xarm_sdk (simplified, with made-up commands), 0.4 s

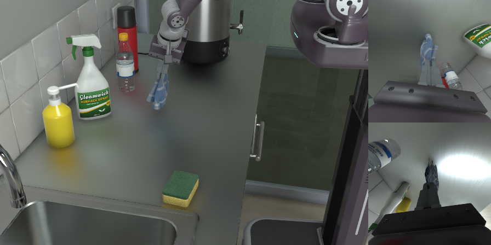R 544 7 142, 23 25 -94, -97 2 -23, 3. L 549 80 136, 22 -27 -94, 97 -3 24, 4. Camera 373 1332 709, 7 -86 -51, -100 -9 1
right.set_servo_cartesian([544.4, 7.2, 141.8, -166.4, 14.2, -88.0])
right.set_gripper_position(30)
left.set_servo_cartesian([549.3, 79.9, 136.2, 165.8, 14.9, 84.3])
left.set_gripper_position(33)

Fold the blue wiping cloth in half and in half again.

right.set_servo_cartesian([557.4, 7.2, 130.8, -162.0, 13.9, -87.2])
right.set_gripper_position(52)
left.set_servo_cartesian([562.1, 79.4, 125.2, 161.3, 14.5, 83.2])
left.set_gripper_position(51)
